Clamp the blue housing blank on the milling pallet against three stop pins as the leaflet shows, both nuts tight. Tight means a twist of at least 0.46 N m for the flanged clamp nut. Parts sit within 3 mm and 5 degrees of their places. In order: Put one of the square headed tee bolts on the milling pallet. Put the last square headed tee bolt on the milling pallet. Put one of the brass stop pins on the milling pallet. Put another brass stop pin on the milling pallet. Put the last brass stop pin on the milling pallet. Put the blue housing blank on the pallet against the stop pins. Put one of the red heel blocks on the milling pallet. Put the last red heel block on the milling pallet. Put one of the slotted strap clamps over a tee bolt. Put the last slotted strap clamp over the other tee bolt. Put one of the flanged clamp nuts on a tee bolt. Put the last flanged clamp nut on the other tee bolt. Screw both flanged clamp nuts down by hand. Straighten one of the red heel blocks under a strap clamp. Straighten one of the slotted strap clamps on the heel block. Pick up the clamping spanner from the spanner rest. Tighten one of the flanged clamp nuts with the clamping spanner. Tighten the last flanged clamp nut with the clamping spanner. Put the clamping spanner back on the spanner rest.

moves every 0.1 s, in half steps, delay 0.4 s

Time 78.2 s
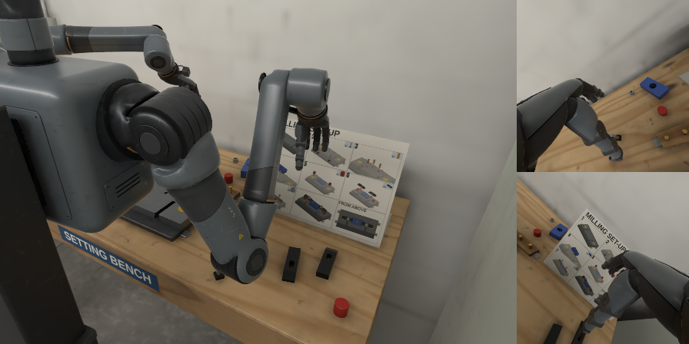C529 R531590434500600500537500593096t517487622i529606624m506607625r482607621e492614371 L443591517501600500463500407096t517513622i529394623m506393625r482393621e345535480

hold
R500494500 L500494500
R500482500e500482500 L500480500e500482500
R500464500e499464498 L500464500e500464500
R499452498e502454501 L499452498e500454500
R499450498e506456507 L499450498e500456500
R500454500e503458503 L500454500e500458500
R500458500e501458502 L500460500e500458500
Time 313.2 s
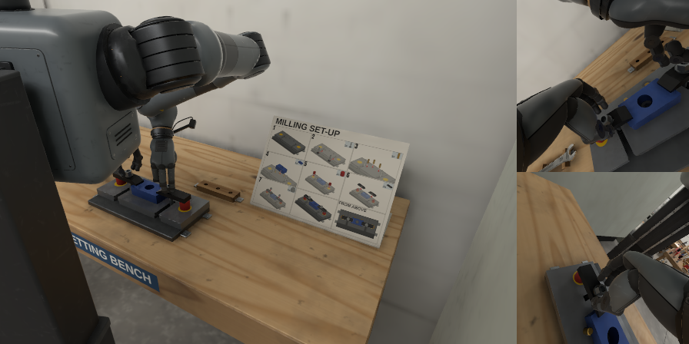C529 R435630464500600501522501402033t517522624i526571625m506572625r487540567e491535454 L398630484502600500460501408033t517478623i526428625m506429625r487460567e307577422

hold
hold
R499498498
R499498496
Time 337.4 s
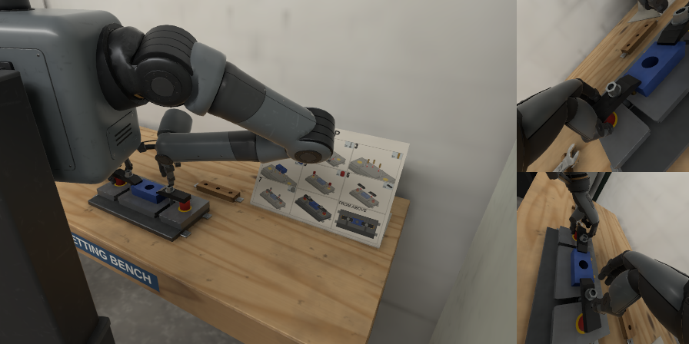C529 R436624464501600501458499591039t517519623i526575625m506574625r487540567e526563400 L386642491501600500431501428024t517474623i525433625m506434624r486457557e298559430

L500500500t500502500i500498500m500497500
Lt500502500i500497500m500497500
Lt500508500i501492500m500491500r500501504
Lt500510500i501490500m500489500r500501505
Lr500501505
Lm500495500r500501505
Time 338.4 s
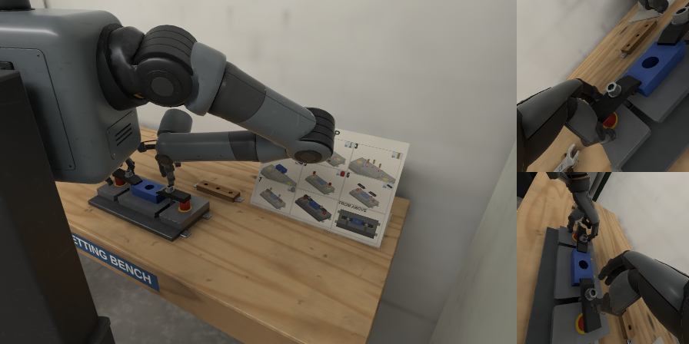C529 R436624464501600501458499591039t517519623i526575625m506574625r487540567e526563400 L386642491501600500431501428050t517487624i527420624m506420625r487459563e298559430

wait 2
L500488500
L500470500
L500454500
L500444500
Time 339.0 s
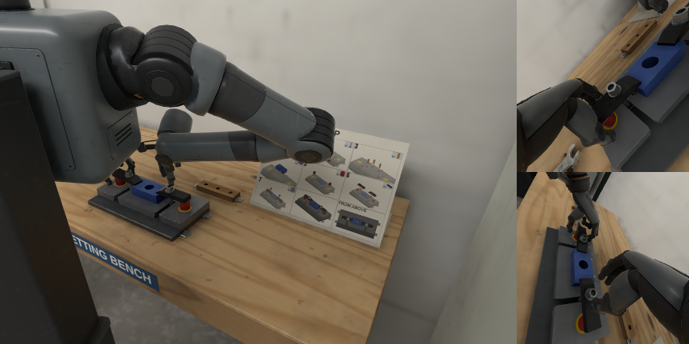C529 R436624464501600501458499591039t517519623i526575625m506574625r487540567e526563400 L386642491501600500431501428051t517487623i527419624m506419625r487460566e298559430

L500442500
L500450500
L500466500
hold
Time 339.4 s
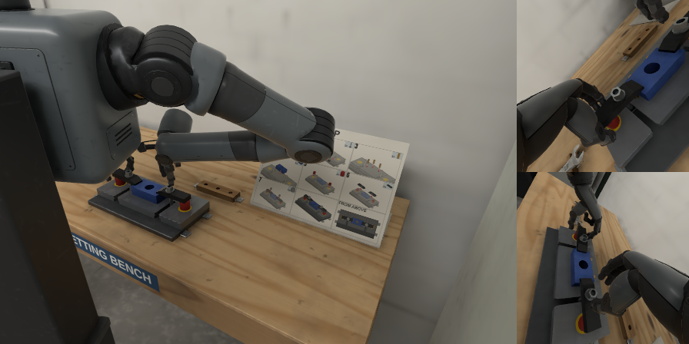C529 R436624464501600501458499591039t517519623i526575625m506574625r487540567e526563400 L386635490501600500431501428051t517487623i527419624m506419625r487460566e295554431

hold
L500500500
hold
L506502498500492500500
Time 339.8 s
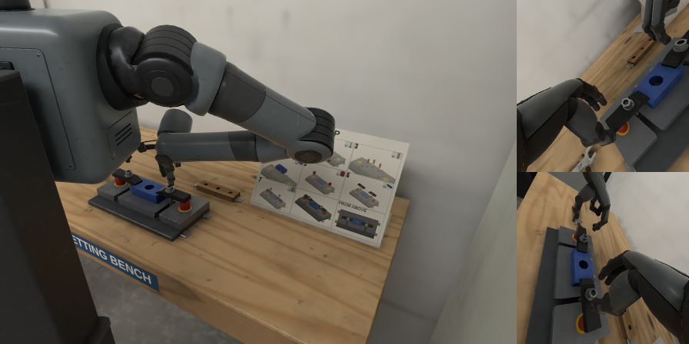C529 R436624464501600501458499591039t517519623i526575625m506574625r487540567e526563400 L386626491501600500431501428051t517487623i527419624m506419625r487460566e294550431

L512508497498480501500e508524500
L515518494498474501500e514536498
L513528496500476500500
L510536497502482499500
L504540499
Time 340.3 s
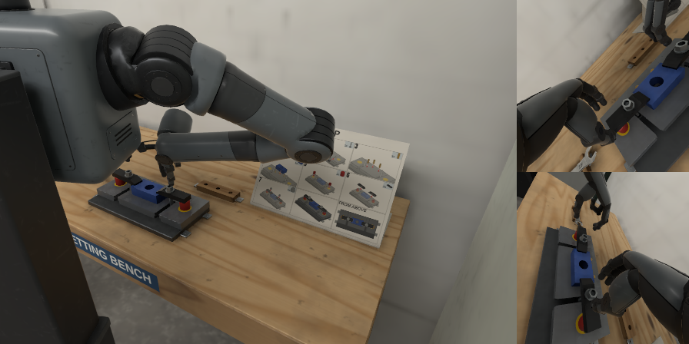C529 R436624464501600501458499591039t517519623i526575625m506574625r487540567e526563400 L387626490501600500434501425051t517487623i527419624m506419625r487460566e295552431

L499532498500498500500
R500500500 L499516498
hold
hold
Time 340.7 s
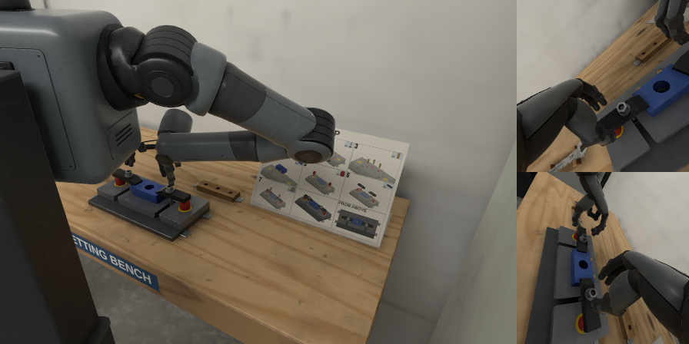C529 R436624464501600501458499591039t517519623i526575625m506574625r487540567e526563400 L389632490501600500447501415051t517487623i527419624m506419625r487460566e298561429

Lt500497500i500503500m500503500
Lt500495500i500505500m500505500
Lt500495500m500505500
Lt500495500i500505500m500505500
Lt500496500i500505500m500505500
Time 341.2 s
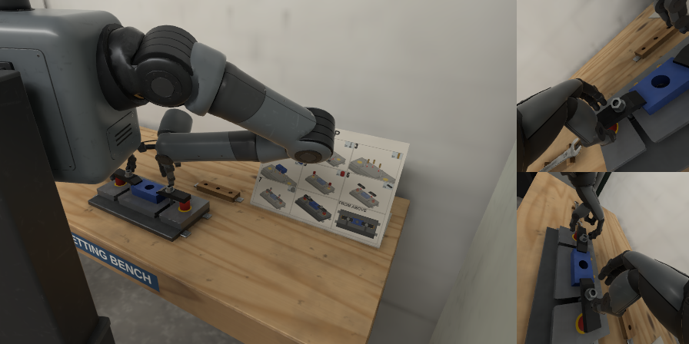C529 R436624464501600501458499591039t517519623i526575625m506574625r487540567e526563400 L389636490501600500447501415051t517487623i527419624m506420625r487460566e299562429

Lt500496500m500505500
Lt500496500i500504500m500505500
Lt500496500i500504500m500505500
Lt500496500i500504500m500505500
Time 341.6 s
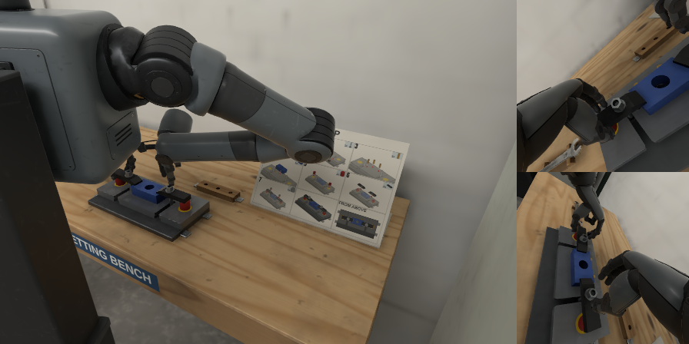C529 R436624464501600501458499591039t517519623i526575625m506574625r487540567e526563400 L389636490501600500447501415038t517481624i526426624m506426625r487460566e299562429

Lt500501500i500504500m500503500
Lt500501500i500504500m500500499
Lt500496499i500501500m500502499
Lt501489498i500502499m500505498r500500498
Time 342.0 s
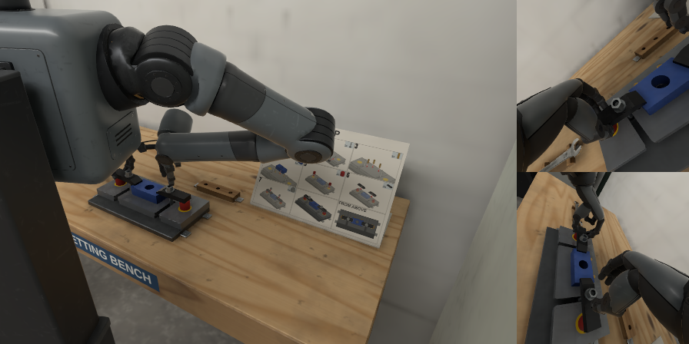C529 R436624464501600501458499591039t517519623i526575625m506574625r487540567e526563400 L389635490501600500447501415030t517478624i526431624m506431625r487460566e299562429

Lt501483497i500505499m500508498r500500497
Lt501483496i500506498
Li499507498m500508497r500500497
Lm500509497r500500497
hold
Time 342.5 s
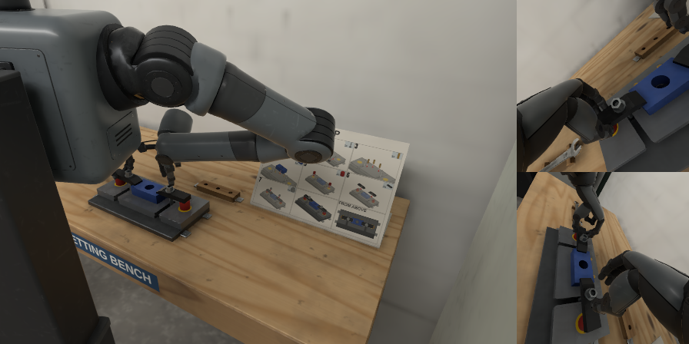C529 R436624464501600501458499591039t517519623i526575625m506574625r487540567e526563400 L389636489501600500447501415028t517477623i525432624m506433624r487459565e299562429

Lr500500497
hold
L500496500
L500496500500498500500r500499498
L502496499500494500500
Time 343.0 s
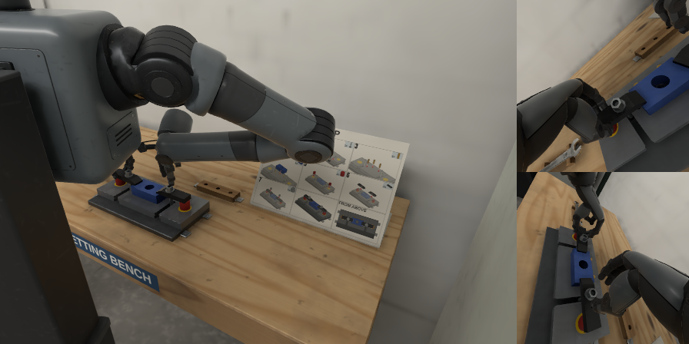C529 R436624464501600501458499591039t517519623i526575625m506574625r487540567e526563400 L389636490501600500447501415027t517476623i525432624m506433624r487459561e299562429

L504496499500492500500
L505498496r500499498
L503500497500498500500
hold
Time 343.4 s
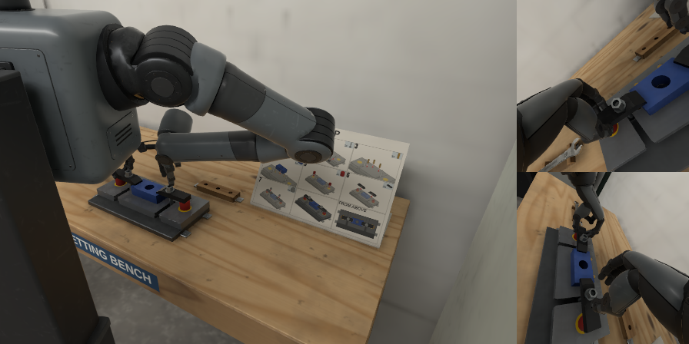C529 R436624464501600501458499591039t517519623i526575625m506574625r487540567e526563400 L389635490501600500449500414027t516476623i525432624m506433625r487459558e299562429

hold
Lt501488498i500505499m500507498
Lt500496499i500502499m500502499
Lt500501500i500499500m500499500
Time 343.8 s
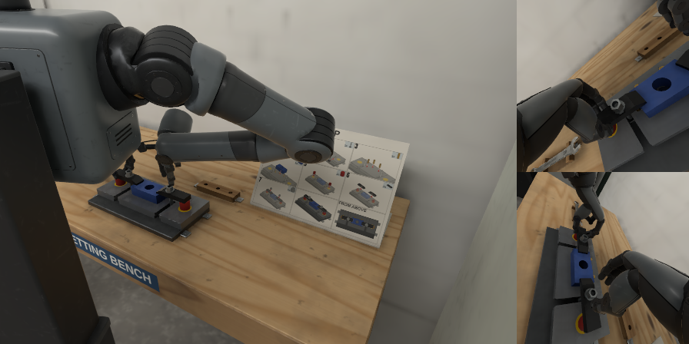C529 R436624464501600501458499591039t517519623i526575625m506574625r487540567e526563400 L390635489501600500451500413029t516477624i525432624m506432625r486458556e299563428

Lt500501500i500499500
Lt500501500i500498500m500498500
Lt500502500i500497500m500498500
Lt500505500i501494500m500493500r500501502
Lt500510500i501490501m500489500r500501505
Lt501508500r500500506
Lr500501506
Li500498500r500501505
Lr500501504
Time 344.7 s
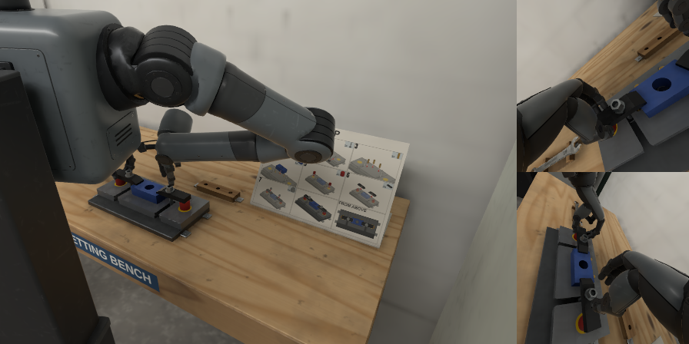C529 R436624464501600501458499591039t517519623i526575625m506574625r487540567e526563400 L390635489501600500451500413038t516481624i526427624m506427625r487458557e299563429

hold
hold
L500496500r500500501
L500480500
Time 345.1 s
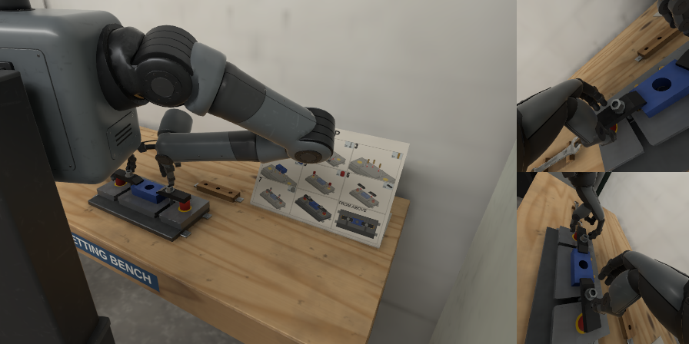C529 R436624464501600501458499591039t517519623i526575625m506574625r487540567e526563400 L390635489501600500451500413051t517488624i527420625m506419625r487460565e299563429

L500462500
L500454500
L500456500
L502474499
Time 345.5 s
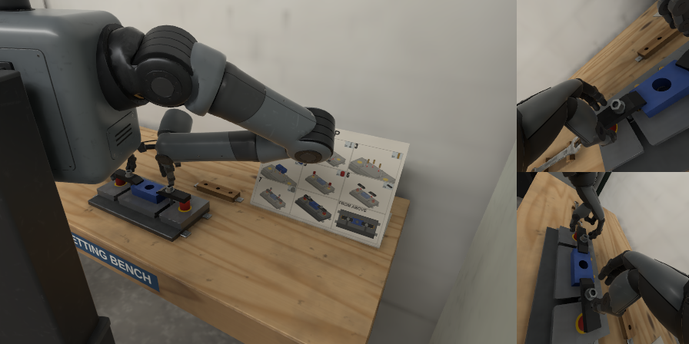C529 R436624464501600501458499591039t517519623i526575625m506574625r487540567e526563400 L390634489501600500451500413052t517488624i527420625m506419625r487460567e299562429

hold
L500500500
hold
R504500499 L496500501t500497500i500503500m500503500
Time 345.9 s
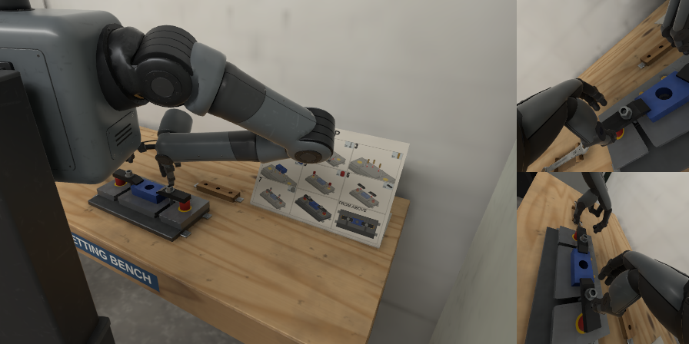C529 R436624464501600501458499591039t517519623i526575625m506574625r487540567e526563400 L390625489501600500451501413052t517488624i527420625m506419625r487460567e297559430

R522500496500506500500 L480506512t500491500i500505500m500505500
R545500491500512500500 L460514528t500494500i500505500m500505500
R573498486500518500500 L439522542t500496500i499506500m500505500e485470498
R592498480500522500500 L422526553t500496500i500505500m500505500
R600498480500524500500 L416528557m500504500
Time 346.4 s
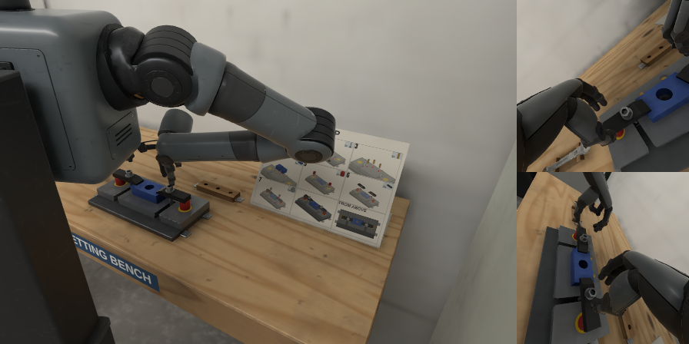C529 R438624464501600501460499591039t517519623i526575625m506574625r487540567e527562398 L388626490501600500451500413047t517485624i526422625m506422625r487460567e296558429

R602500479500524500500 L414530557t499500500m500501500
R600500480500524500500e519410457 L414530557t500496499i500503499m500503499r500500499
R601498482500524500500 L413530560t500499500i500501500m500501500r500501500
R601498482500524500500 L415530559t500495499i500503499m500503499r500500499
